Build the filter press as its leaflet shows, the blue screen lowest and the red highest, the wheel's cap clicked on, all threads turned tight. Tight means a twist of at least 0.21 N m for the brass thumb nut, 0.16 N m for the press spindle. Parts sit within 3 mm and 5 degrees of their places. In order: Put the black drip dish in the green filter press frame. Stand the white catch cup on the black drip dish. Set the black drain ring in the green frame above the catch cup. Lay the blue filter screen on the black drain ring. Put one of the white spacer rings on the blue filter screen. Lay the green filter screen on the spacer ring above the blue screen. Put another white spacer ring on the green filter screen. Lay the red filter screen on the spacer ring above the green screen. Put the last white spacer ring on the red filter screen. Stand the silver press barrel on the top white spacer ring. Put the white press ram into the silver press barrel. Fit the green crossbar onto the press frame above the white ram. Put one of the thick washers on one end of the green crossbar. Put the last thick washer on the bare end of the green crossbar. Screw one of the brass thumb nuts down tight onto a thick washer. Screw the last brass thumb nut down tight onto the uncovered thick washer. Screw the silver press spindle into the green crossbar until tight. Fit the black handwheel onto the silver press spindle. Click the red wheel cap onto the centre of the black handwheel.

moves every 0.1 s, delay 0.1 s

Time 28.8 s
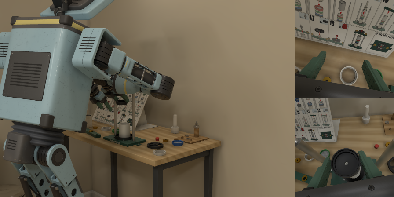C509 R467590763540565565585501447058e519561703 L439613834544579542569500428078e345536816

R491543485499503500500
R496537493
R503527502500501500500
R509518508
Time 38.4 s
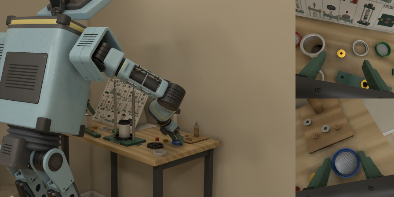C509 R540636748551579534556500417058e527564659 L415616822548579538563500422078e323534798

R473473493500497500500 L463513510500514500500e469497490
R461477490500496500500 L464513509500515500500e472498490
R454480489500495500500 L469513508499513500500e480498492
R450483489500495500500 L479513506500509500500e491498496
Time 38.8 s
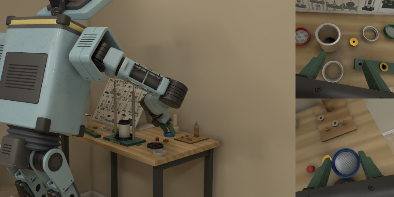C509 R527624744549579537560500420058e529561655 L400621825554579528546500411078e312532793

R449484490500494500500 L488516504500505500500e500503499
R448485490500493500500 L494515502500503500500
R448485491499493500500 L497508501
R448486495499493500500 L499502500
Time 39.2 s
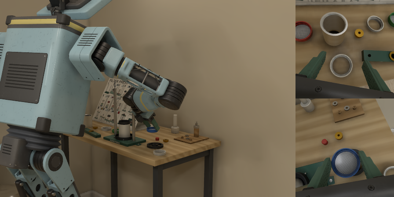C509 R505617739545579542567501426058e528563654 L395627827557579524539499408078e310533792

R448485499500492500500
R448485506500492500500
R449486514500492500500
R452487521500493500500
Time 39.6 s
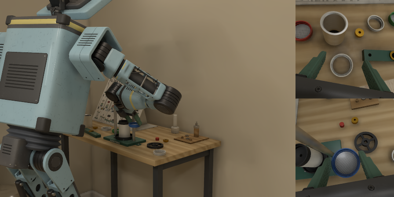C509 R483610738540579547575500434058e523569663 L395627827557579524539500408078e310533792

R456487527500493500500
R466491531500494500500
R479495532500496500500
R493500531500497501500
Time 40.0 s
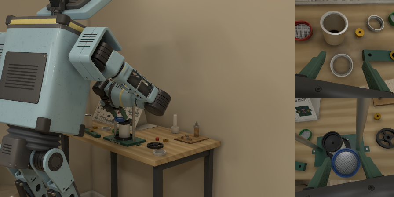C509 R465606749536578550581500442058e513575682 L395627827556579524539500408078e310533792

R504504528500498501500
R508504521
R505502510
hold
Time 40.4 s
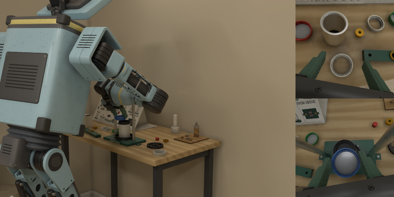C509 R466607760535579551582500443058e510574688 L395627827556579524539500408078e310533792

hold
hold
R504500505 L500510500
R509501511 L500519500
R510502513 L500522500
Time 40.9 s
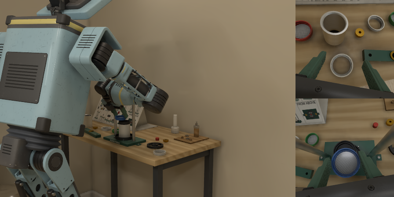C509 R467607761535579551582500443058e511573688 L395629827556579524539500408078e310534792

R508502511 L501518501
R505504507 L500513500
R503505504 L500509499500500500460
R502505502 L500504500500500500460
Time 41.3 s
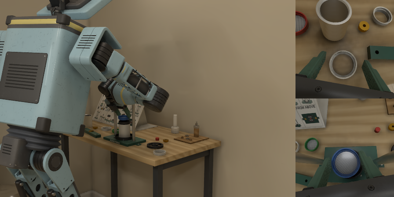C509 R470608766535579551582500443058e511572689 L395637827556579524539500408078e313540792

R501505501 L500501500500500500460
R500506500 L499500500500500500460
R499507500 L499500500500500500490
R500505500 L500500500500500500490
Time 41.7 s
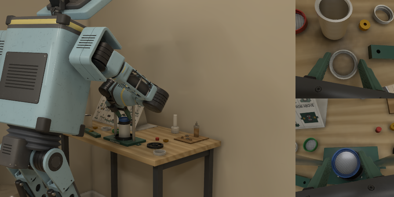C509 R470611766535579551582500443058e511573688 L395638827557579524539500408059e313541792

L500500500500500500490
hold
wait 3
R500501500500500500514
hold
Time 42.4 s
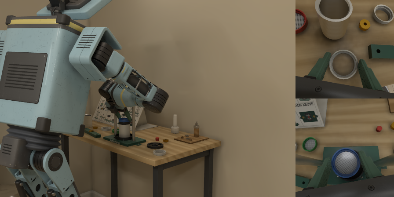C509 R470612766535579551583500444058e511573688 L395638827557579524539500408059e313541792

hold
hold
R497494495 L502494499
R492484487500499500500 L503482497
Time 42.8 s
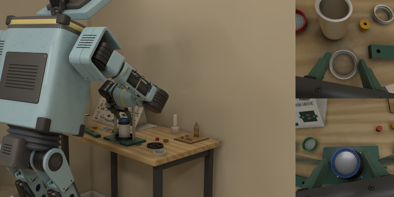C509 R470612766535579551583500443072e511573688 L395638827557579524539500408059e313541792

R488482480500497500500 L509474489500499500500e492490499
R488490474500495500500 L517475479
R496499470500493500500 L524479471500498500500
R508504468500492500500e521491469 L529482465500498500500
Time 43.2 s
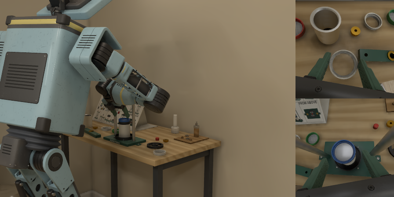C509 R466606758532579553585500447072e513573686 L399629822556579524540500408059e310538792

R521507466500492500503e527485457 L532484461500498500500
R532508465500492500500e528479445 L533485461500497500500
R538508464500493500500 L532486461500497500500
R540508465500495500500 L532486461500498500500e528511506
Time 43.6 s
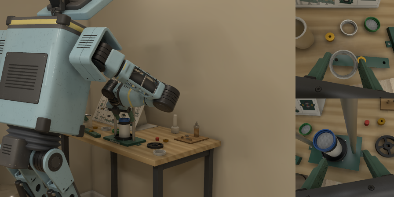C509 R475609744526578556590500457075e524567668 L413621807555579526543500410059e314543792

R541509465500496500504 L532486461500498500500e533511507
R541509465500496500500 L532486461500498500500e537512506
R541509464500496500500 L532487460500498500500e540513504
R541509464500496500500 L532485461500497500500e544512501
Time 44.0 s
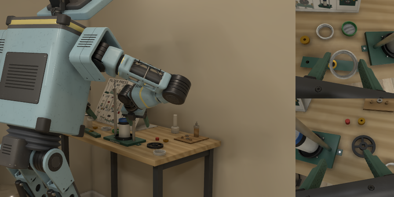C509 R493613729522578558593500464079e532553641 L427615791554579528546500411059e327548796

R538509467499496500500 L532486461500497500500e547512499
R532508472500496500500 L532486461500498500500e550512496
R522506481500497500500 L532486461500498500500e551511493
R511503491 L532486461500498500500e553509490
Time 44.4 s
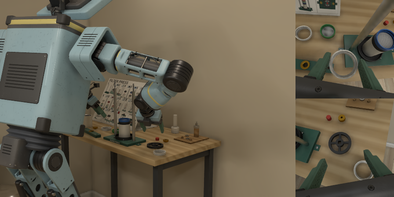C509 R509617716519579559595500470079e531538622 L442609775553579530550500413059e347553796

L533488466500498500500e550506487
L533492475500498500500e544504486
L531496487
L528502498500499500500
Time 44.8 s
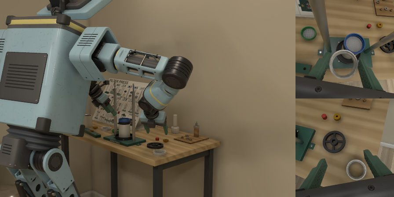C509 R512617714518579559596500471079e530536620 L457604761552579532553500415059e369556792

L520503503
L509502503
L502500501
hold
